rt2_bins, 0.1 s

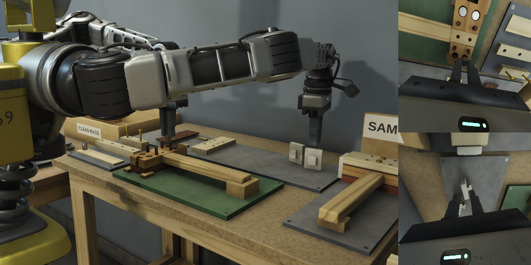R 599 -311 949, 0 0 -100, -98 -21 0, 25. L 395 16 955, 0 0 -100, 0 100 0, 14. Base. Camera -303 -725 1220, 72 65 -26, 67 -75 -1

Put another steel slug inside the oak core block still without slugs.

0 128 128 128 128 128 128 198 128 128 125 128 128 128 255 128 128 128
